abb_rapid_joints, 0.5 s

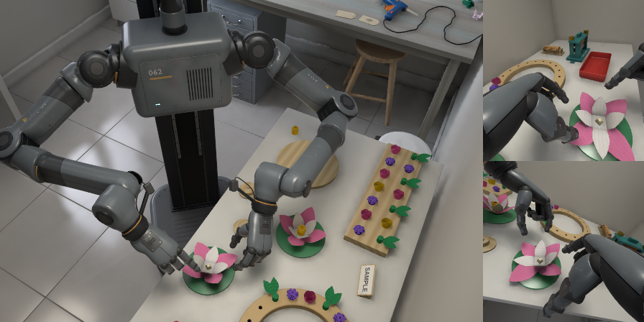R joints 39 62 -46 121 65 -53 30, 543 -84 95, -11 22 -97, 81 58 4, 71, tips 17 -13 122, 29 104 124, 6 44 75, -13 40 67. L joints 31 53 -34 107 -128 54 -121, 563 66 78, 2 -50 -86, -100 -5 1, 34, tips 17 -8 124, 26 -73 125, 6 -44 75, -13 -40 66. Torso joints 604. Base. Camera 1092 -35 1069, -64 13 -75, 20 98 0
T_ROB_R: MoveAbsJ [38.8,61.5,-45.8,120.6,64.8,-53.0,29.7], vmax, fine, tool0;
T_ROB_R: g_MoveTo 70.6;
T_ROB_R: Set_thumb [16.8,-12.9,121.7];
T_ROB_R: Set_index [28.9,104.2,124.1];
T_ROB_R: Set_middle [5.6,44.1,75.1];
T_ROB_R: Set_ring [-13.1,39.9,66.8];
T_ROB_L: MoveAbsJ [31.3,53.4,-33.5,106.9,-128.3,54.1,-120.9], vmax, fine, tool0;
T_ROB_L: g_MoveTo 33.8;
T_ROB_L: Set_thumb [17.1,-7.9,123.9];
T_ROB_L: Set_index [25.9,-72.8,125.2];
T_ROB_L: Set_middle [5.6,-43.7,74.7];
T_ROB_L: Set_ring [-13.1,-40.4,66.4];
Set_torso [603.9];
Set_base [0.0,0.0,0.0];

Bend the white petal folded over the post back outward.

T_ROB_R: MoveAbsJ [47.0,57.8,-47.3,111.0,83.0,-59.7,1.8], vmax, fine, tool0;
T_ROB_R: g_MoveTo 70.7;
T_ROB_R: Set_thumb [16.8,-13.3,122.3];
T_ROB_R: Set_index [28.7,105.8,124.3];
T_ROB_R: Set_middle [5.6,44.2,75.1];
T_ROB_R: Set_ring [-13.2,39.8,66.8];
T_ROB_L: MoveAbsJ [32.7,50.6,-33.3,104.5,-132.7,56.3,-117.1], vmax, fine, tool0;
T_ROB_L: g_MoveTo 20.9;
T_ROB_L: Set_thumb [16.8,-15.8,123.8];
T_ROB_L: Set_index [24.3,-61.2,125.3];
T_ROB_L: Set_middle [5.6,-43.7,75.4];
T_ROB_L: Set_ring [-13.3,-40.3,66.5];
Set_torso [602.9];
Set_base [-0.2,0.0,0.0];
